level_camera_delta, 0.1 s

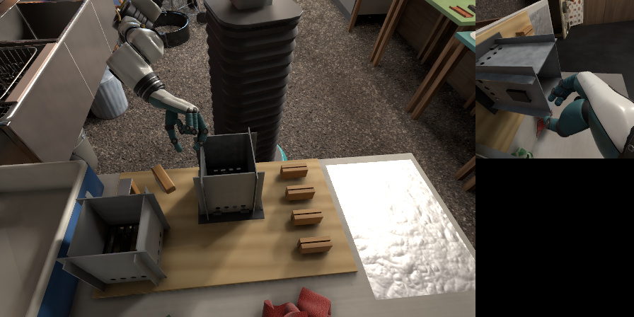R -121 475 420, 11 73 -68, 99 -4 11, 27, tips 15 26 125, 24 68 125, 6 68 125, -10 40 66, -21 40 59. Base. Camera 710, 0 78 63, 100 0 0

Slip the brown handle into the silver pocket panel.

R497499501500500500501t500500500m500500500r500500500l500500499 B500500500
